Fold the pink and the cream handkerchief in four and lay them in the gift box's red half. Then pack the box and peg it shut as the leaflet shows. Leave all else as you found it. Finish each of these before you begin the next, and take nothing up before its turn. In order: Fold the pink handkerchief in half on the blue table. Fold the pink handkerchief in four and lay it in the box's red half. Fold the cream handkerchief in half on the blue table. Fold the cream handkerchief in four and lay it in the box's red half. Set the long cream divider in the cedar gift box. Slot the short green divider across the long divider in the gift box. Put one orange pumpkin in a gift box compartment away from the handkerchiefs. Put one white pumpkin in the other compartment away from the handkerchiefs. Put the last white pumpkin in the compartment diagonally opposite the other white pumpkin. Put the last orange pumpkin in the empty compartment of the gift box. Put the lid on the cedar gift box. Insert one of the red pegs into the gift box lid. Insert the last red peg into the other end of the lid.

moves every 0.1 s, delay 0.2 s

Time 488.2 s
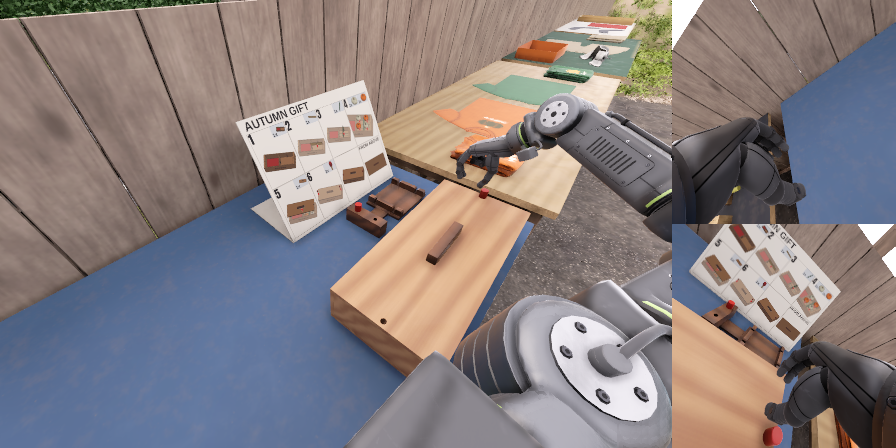C543 R576591383497600504436495577034t513516604i520563605m506562605r492533555l482532550e609560294 L375580199500600500589500455045t513489605i517433605m503432605r489432602l476430592e432556125 E460543

R453500502500498500500
R453501502
R453502502500498501500
R453503501
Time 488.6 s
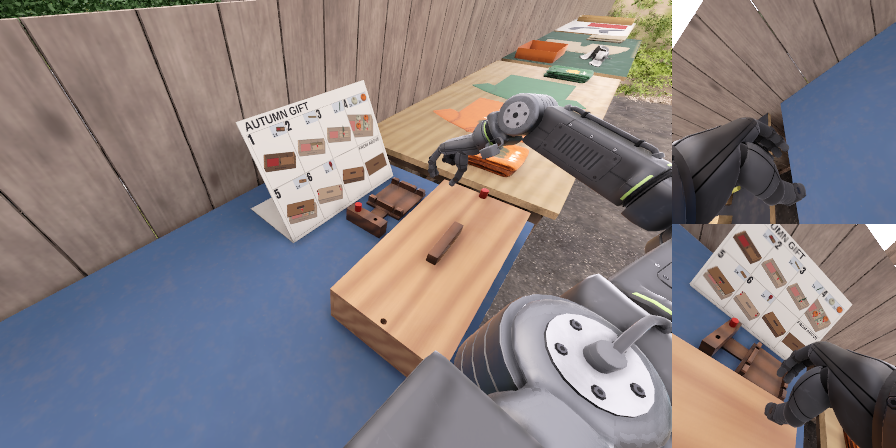C543 R560591384497600504435495576034t513516604i520563605m506562605r492533555l482532550e607558299 L376580199500600500589500455045t513489605i517433605m503432605r489432602l476430592e432556125 E460543

R454503501
R454504501500499500500
R454504502500498500500
R454506502
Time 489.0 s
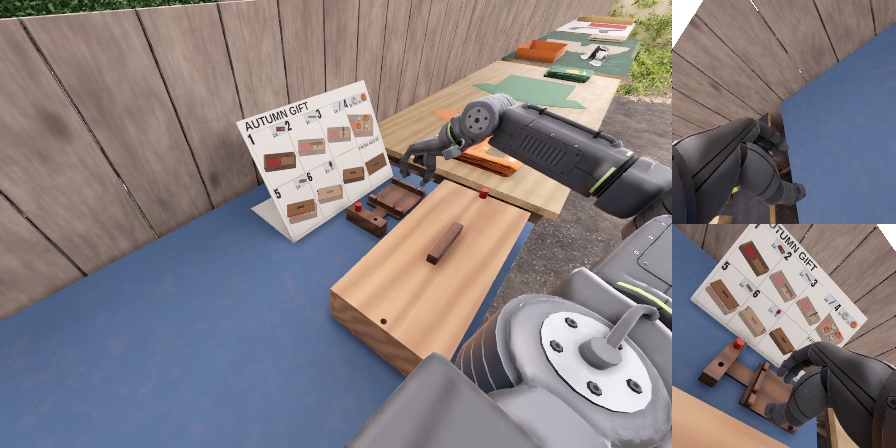C543 R542593385497600504434495575034t513516604i520563605m506562605r492533555l482532550e603557306 L376580199500600500589500455045t513489605i517433605m503432605r489432602l476430592e432556125 E460543

R455507502
R456511501501499500500
R459515501501498500500
R466521501
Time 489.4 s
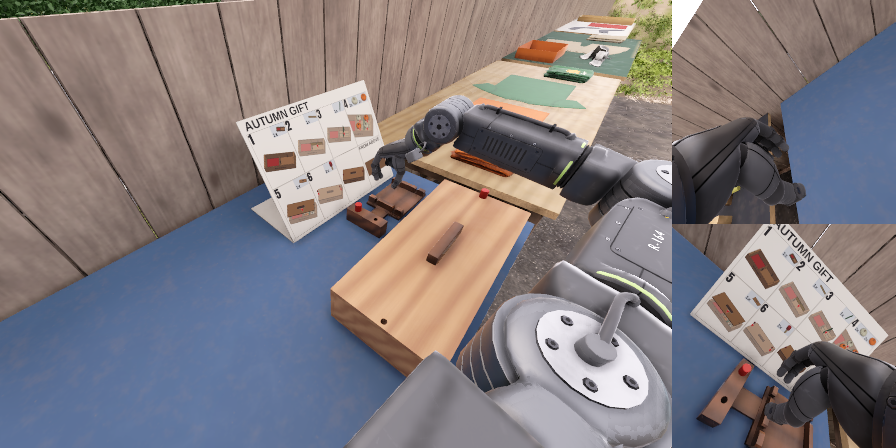C543 R528595386497600504433495574034t513516604i520563605m506562605r492533555l482532550e597556314 L376580199500600500589500455045t513489605i517433605m503432605r489432602l476430592e432556125 E460543

R475526501
R485527500
R492525500500500501500
R496519500
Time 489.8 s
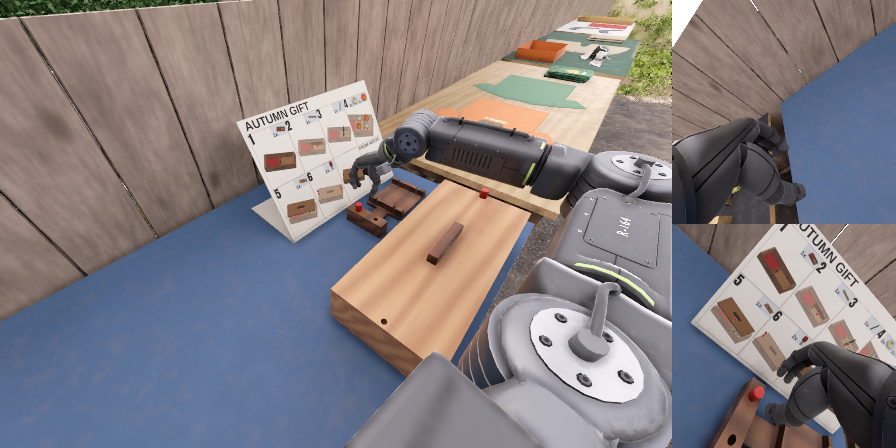C543 R518603386497600504432495573034t513516604i520563605m506562605r492533555l482532550e592557320 L376580199500600500589500455045t513489605i517433605m503432605r489432602l476430592e433556125 E460543

R499513499
R500506499
hold
hold
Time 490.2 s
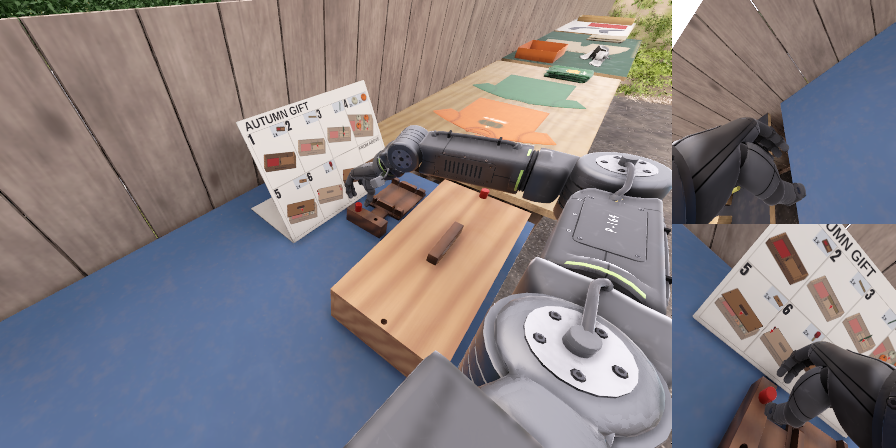C543 R516609386496600504432495573034t513516604i520563605m506562605r492533555l482532550e591557321 L376580199500600500589500455045t513489605i517433605m503432605r489432602l476430592e432556124 E460543

hold
hold
hold
R501499499
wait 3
R501501499t500502500m500499500
R501503499t500508499i500497500m500497499r500501499l500500499
R500506499t500502500i500500501m500499500r500500501l500500501
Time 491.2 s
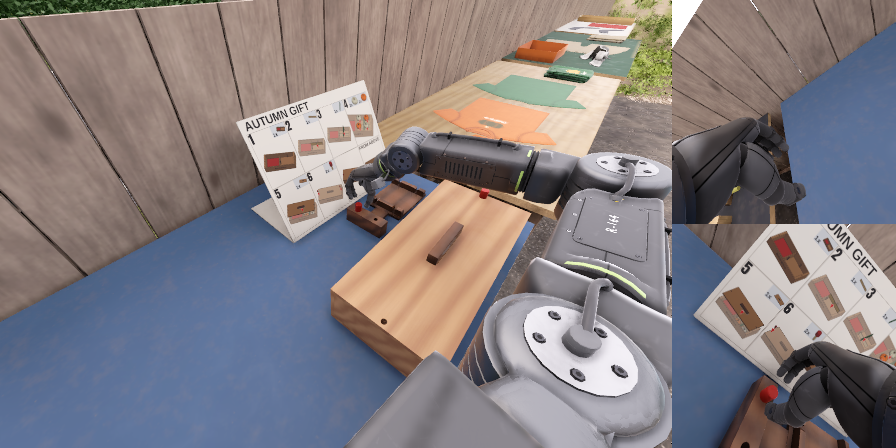C543 R517609386496600504432495573033t513516604i520563605m506562605r492533555l482532550e591557321 L376580199500600500589500455045t513489605i517433605m503432605r489432602l476430592e432556125 E460543

R500508499t500508499i499496500m500496500r500500499l500501499
R500508499t500497501i500499500m500500501r500500501l500500501
R500508499t500498501m500501501
R500506500m500501500
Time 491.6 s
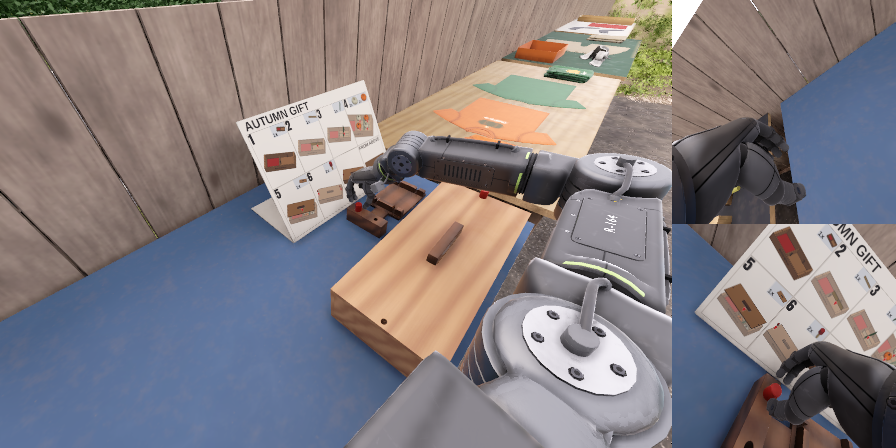C543 R517612386497600504432495573026t513521604i520560605m506559605r492534555l482533550e591558321 L376580199500600500589500455045t513489605i517433605m503432605r489432602l476430592e432556125 E460543

R500504500
hold
hold
hold
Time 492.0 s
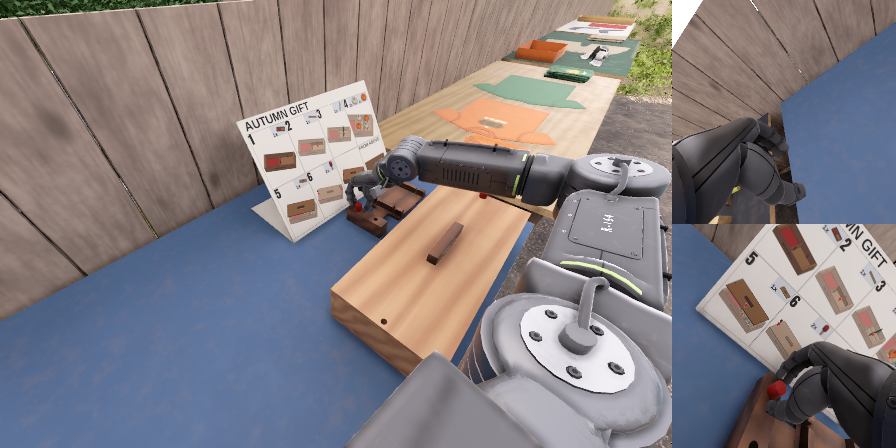C543 R517614386496600504432495573029t513519605i520560605m506560605r492534555l482533550e591558321 L376580199500600500589500455045t513489605i517433605m503432605r489432602l476430592e432556125 E460543

Rt500502499i500498500m500498500
Rt500506499i500499500m500499500
Rt501511497i499497499m500496499r500500498l501501498
R500500499t500502500i500497500m500497500r500500501l501500500
Rt500503500r500500499l501500500
Rt499496502i500501501m500500501r500500501l500500501
